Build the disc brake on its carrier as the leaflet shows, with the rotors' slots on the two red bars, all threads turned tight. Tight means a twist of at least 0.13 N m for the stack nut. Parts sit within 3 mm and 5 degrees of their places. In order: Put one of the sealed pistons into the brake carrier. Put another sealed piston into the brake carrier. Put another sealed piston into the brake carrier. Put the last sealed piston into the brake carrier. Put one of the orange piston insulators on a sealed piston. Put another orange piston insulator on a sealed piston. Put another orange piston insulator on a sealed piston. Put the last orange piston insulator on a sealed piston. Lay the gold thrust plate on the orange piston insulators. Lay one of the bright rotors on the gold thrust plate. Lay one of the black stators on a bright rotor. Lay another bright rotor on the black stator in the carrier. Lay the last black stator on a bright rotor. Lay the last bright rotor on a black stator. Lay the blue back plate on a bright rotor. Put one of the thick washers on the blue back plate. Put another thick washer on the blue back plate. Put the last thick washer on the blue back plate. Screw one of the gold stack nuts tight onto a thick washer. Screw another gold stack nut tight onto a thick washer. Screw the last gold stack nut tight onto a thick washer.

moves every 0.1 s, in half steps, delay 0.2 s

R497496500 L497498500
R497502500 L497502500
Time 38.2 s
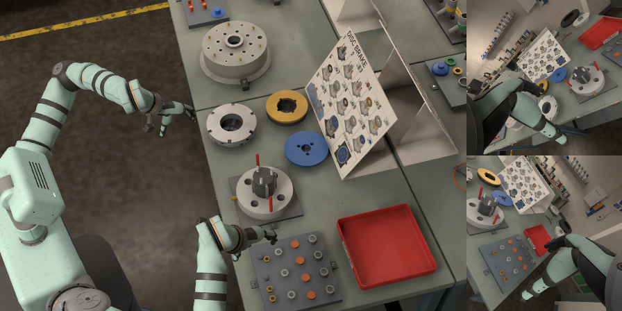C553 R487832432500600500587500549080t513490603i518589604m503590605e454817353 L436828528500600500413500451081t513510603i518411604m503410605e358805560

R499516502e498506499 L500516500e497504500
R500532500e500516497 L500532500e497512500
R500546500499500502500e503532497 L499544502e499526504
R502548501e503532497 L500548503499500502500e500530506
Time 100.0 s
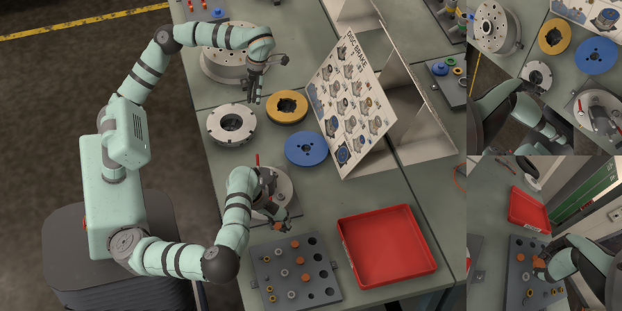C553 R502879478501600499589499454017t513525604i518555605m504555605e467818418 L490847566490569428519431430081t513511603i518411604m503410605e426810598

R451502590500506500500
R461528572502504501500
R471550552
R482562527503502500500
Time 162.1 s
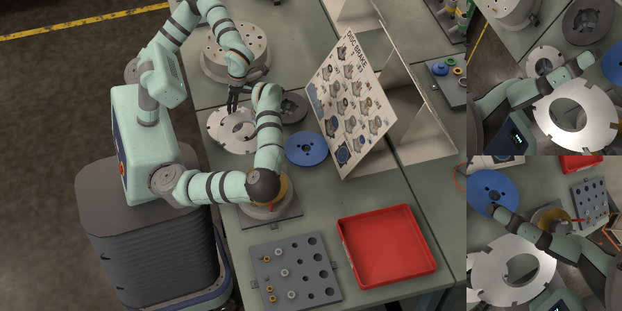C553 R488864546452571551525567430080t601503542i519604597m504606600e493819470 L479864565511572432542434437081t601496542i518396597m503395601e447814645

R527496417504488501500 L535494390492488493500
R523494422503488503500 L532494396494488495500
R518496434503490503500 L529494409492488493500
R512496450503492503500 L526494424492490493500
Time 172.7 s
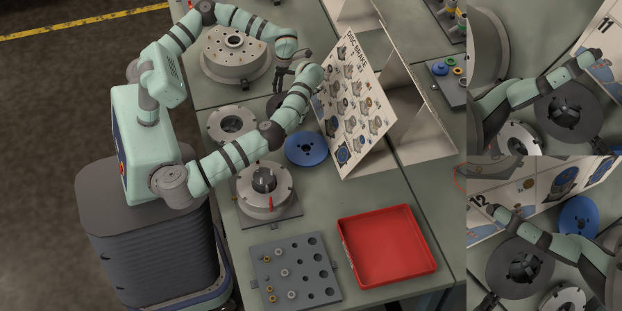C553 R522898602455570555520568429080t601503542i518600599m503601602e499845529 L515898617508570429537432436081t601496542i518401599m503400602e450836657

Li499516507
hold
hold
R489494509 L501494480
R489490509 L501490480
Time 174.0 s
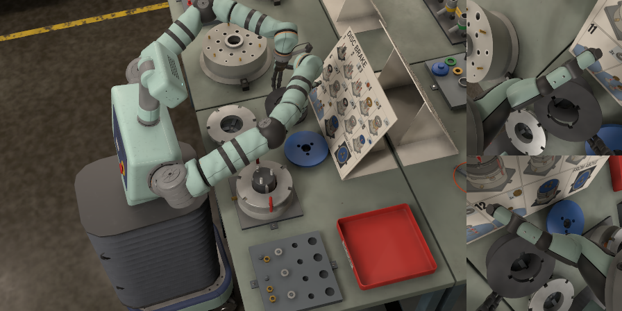C553 R520886598455571554521567429080t601503542i518601598m503604602e499838526 L514886612508571430538433436081t601496542i517400599m502399602e450830655

R468444424505494504500 L479442397494496498500
R468444421505492504500 L477444395494494498500
R466446423505492504500 L477446395494494498500
R466450423505494504500 L477450395494494498500
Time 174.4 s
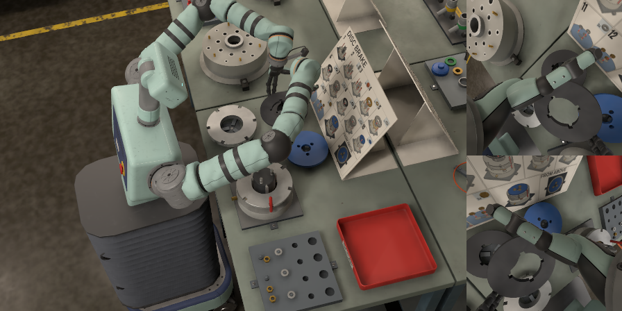C553 R516874580453571552524567430080t601503542i518602598m503604602e502829508 L510874594511571431540433437081t601496542i517400599m502398602e451823650

R466458420505492504500 L477458395493494496500
R466464417505492504500 L477466392493494496500
R467476416505492504500 L475476391493494496500
R466484414505492504500 L475484388493494496500
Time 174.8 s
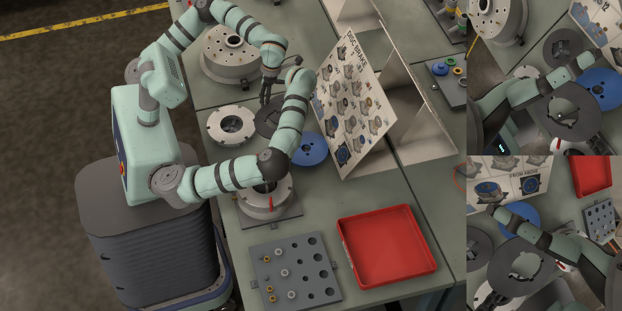C553 R511865561451571550527567431080t601503542i518602598m503604602e500823488 L504865574514572432543433439081t601497542i517400599m502398602e454818641

R464490413505492504500 L475490388493492496500
R463494412503492505500 L475494388493492496500
R464496413503492505500 L475496388493494496500
R466496417505492504500 L477494395494494495500e518500428
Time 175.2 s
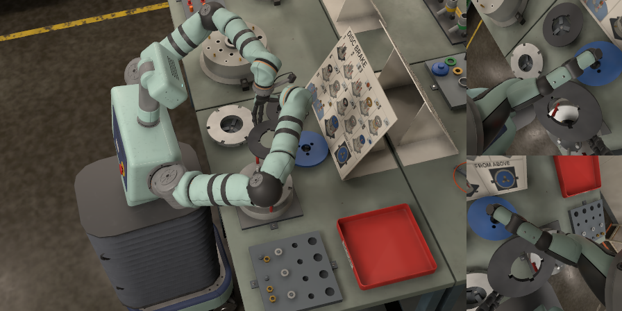C553 R506863540448571548531567433080t601503542i518602598m503604602e494821468 L498863552517572432546434441081t601496542i517399599m502398602e458816629

R468496430505494504500 L481494409494494495500e511498435
R472496447503494505500 L483496425493494496500e508502448
R476496466 L490496444
R481496486 L497496463
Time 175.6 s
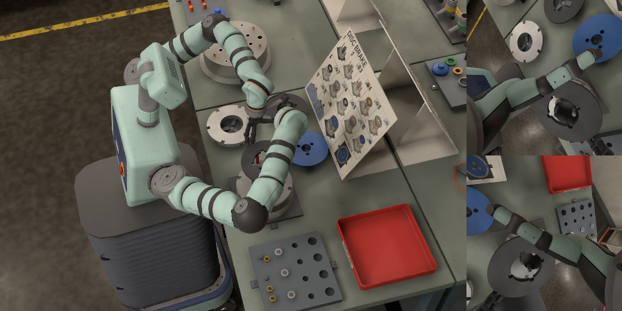C553 R501863520446571546533568434080t601503542i518602598m503604602e484823451 L493863533520572434549434443081t601496542i517399599m502398602e461814614

R484496500503498503500 L501496480
R486496507
L504496490494498495500
hold
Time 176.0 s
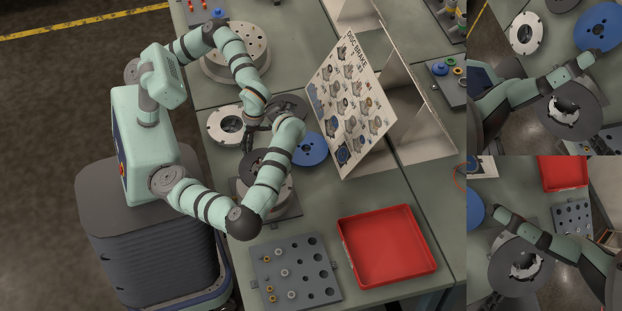C553 R500863516445571544535567435080t601503542i518602598m503604602e480824447 L491863528520572433550434444081t601497542i517399599m502398602e462814608

hold
hold
hold
R488506511503502505500 L507506492493500496500
R491518511502502507500 L508516494491500498500
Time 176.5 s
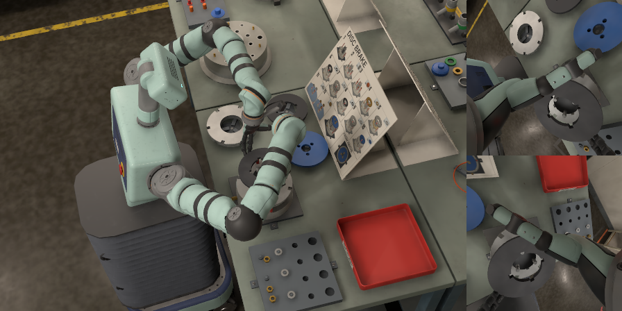C553 R500863515445571544535567435080t601503542i518602598m503605602e480824446 L491863527521572434550434444081t601496542i517399599m502398602e462814608

R492528512499502510500 L512528495489502501500
R492534512499504510500 L512534495489502501500
R491532513 L510530495490502499500
R488524511503502505500 L505524494
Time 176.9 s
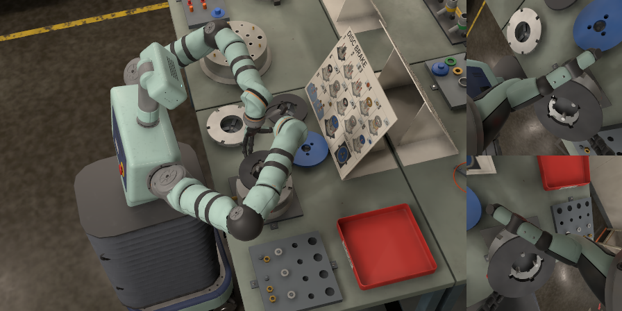C553 R500867515444571543532567433080t601503542i518602598m503605602e482825447 L492867528518571432551434445081t601496542i517399599m502398602e463817609

R486522509 L504522490
R486526509e504506501 L502526489
R488532511 L504532490
R488532511i500482508 L505532491
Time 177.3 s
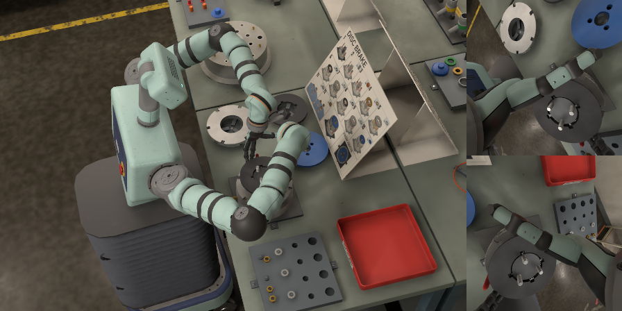C553 R501874516443570543530566431080t601503542i518602598m503604602e483827447 L492874528516570430551434445081t601496542i517399599m502398602e466822610

R486524509 L505524491
R486514509 L505512491
R486508509 L505504491
hold
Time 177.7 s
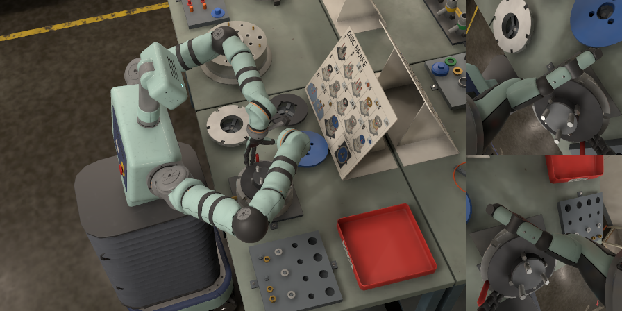C553 R501881516443570543530566431080t601503542i518602598m502604602e484829447 L492881528516570430551434445081t601496542i517399599m502398602e467825611

hold
hold
hold
R488504508 L504502493492498493500
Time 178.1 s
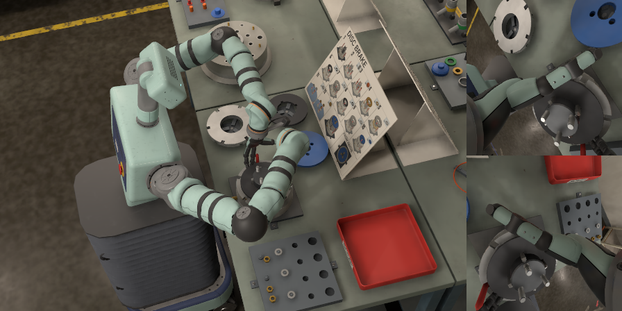C553 R501881516444571541531565431080t601503542i518600599m502602602e484829448 L492881528516571431551434445081t601496542i517401599m502400603e467825610

R490504502512500505500 L500500497494498492500
R494500495 L495498503495498490500
R498496487511502502500 L489494509495498490500
R502482483510502501500 L484480515497500492500i500510504
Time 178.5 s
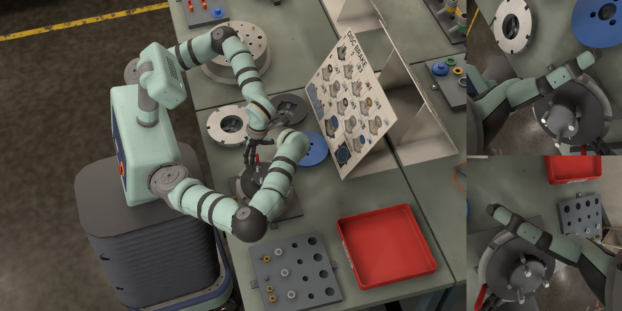C553 R501881515444571542532565431080t601503542i518598600m502600603e484829447 L491881529516571431551434445081t601496542i517403600m502402604e467825611

R506464481507502498500i500492503 L483460520498500493500m500509502
R505446485i500495501m500495501 L482444524500500494500i500505502m500505501
R500434497503502500500m500497501 L482434527
R491434519503504500500i500499500 L484434537500504500500
